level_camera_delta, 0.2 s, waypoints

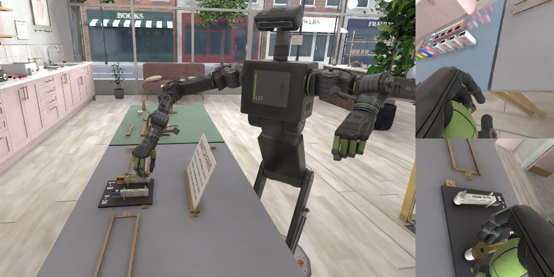R -238 500 1042, 0 100 0, -53 -1 -85, 33, tips 15 23 124, 24 70 126, 6 71 125, -10 40 66, -22 39 60. L 371 294 707, 0 100 -1, 74 1 68, 8, tips 17 -30 107, 18 -64 108, 7 -43 74, -10 -40 66, -22 -39 60. Base. Camera 561, 1 32 95, 100 -2 0

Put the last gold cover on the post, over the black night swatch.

R499488505500499500499t500500500i500500500m500499500r500500500l500500500 L500500500500500500499t500500500i500500500m500500500r500500500l501500500
